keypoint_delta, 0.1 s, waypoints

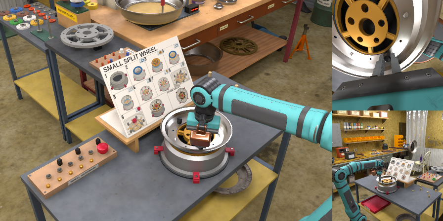R 141 880 969, 0 100 0, 98 0 -20, 18. Base. Camera 986, 1 60 80, 100 -2 0

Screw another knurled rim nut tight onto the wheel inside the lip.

R500501500518499513481499486 B500500500
